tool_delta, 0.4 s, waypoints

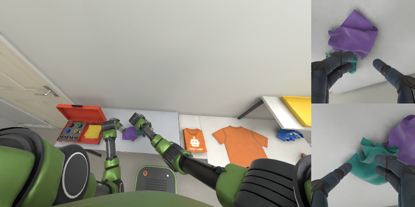R -87 876 343, -10 99 4, -99 -10 3, 39, tips 0 -29 145, 12 28 147, -12 28 147. L -277 834 356, 28 95 14, -66 8 75, 34, tips 0 26 145, 12 -25 147, -12 -25 147. Base. Camera 951, 0 81 59, 100 0 0

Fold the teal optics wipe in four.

R494500514503501501488t500506499i500494500m500494500 L500500500500500500501t500500500i500499499m500500499 B500500500
